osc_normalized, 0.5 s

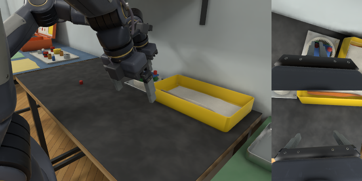R 402 -165 921, 38 3 -92, 9 -100 0, 110. L 667 21 883, 42 6 -90, 14 -99 0, 14. Base. Camera 60 -515 1144, 64 65 -41, 71 -71 -1

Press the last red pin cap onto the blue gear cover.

[0.000, 0.000, 0.000, 0.000, 0.000, 0.000, -1.00, -0.001, 0.003, 0.013, 0.000, 0.000, 0.000, 0.53, 0.000, 0.000, 0.000]
